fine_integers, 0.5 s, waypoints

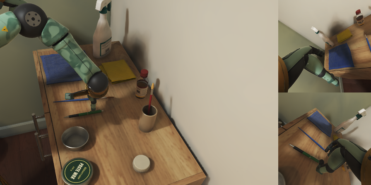R 437 -285 62, -1 0 -100, 72 70 0, 18, tips 14 18 90, 14 61 91, 5 36 63. L 412 -5 241, 0 0 -100, -100 0 0, 81, tips 13 10 103, 18 -89 104, 3 -89 105. Camera 21 -690 657, 64 36 -68, 58 -80 12
43654,-28455,6164,-12167,-28912,42,1839,1354,1752,9044,1380,6057,9141,510,3645,6267,41156,-479,24112,-22214,22206,26,8060,1268,1027,10333,1784,-8897,10428,347,-8946,10526

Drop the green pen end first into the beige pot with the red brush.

44859,-28138,1056,-9418,-29964,-34,1737,1354,1852,9044,1325,6039,9182,477,3625,6328,41150,-496,24097,-22216,22208,8,8060,1268,1027,10333,1784,-8897,10429,347,-8945,10527
